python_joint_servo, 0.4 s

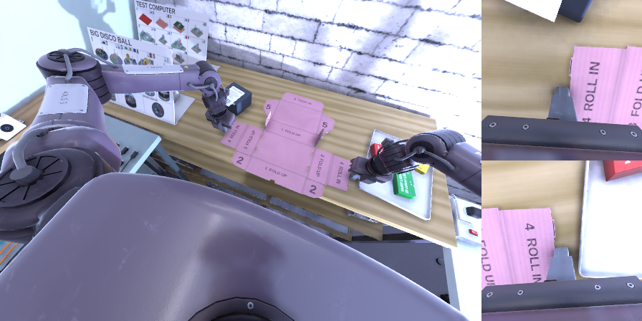R joints 81 56 -100 97 -65 -14 129, 508 -279 14, 17 0 -98, 0 -100 0, 0. L joints 81 57 -100 97 -65 -13 128, 506 287 14, 17 0 -99, 0 -100 0, 0. Torso joints 760. Base. Head 24 62. Camera 112 26 602, 42 19 -89, 41 -91 0
right.servo_j([1.412, 0.971, -1.744, 1.686, -1.141, -0.240, 2.248])
right.gripper.move(0.000)
left.servo_j([1.410, 0.991, -1.742, 1.688, -1.138, -0.233, 2.235])
left.gripper.move(0.000)
torso.move(0.760)
base.move(0.000, 0.000, 0.000)
head.move(0.423, 1.090)

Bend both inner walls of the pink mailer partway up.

right.servo_j([1.439, 0.964, -1.748, 1.710, -1.163, -0.235, 2.282])
left.servo_j([1.423, 0.986, -1.729, 1.707, -1.165, -0.232, 2.261])
torso.move(0.759)
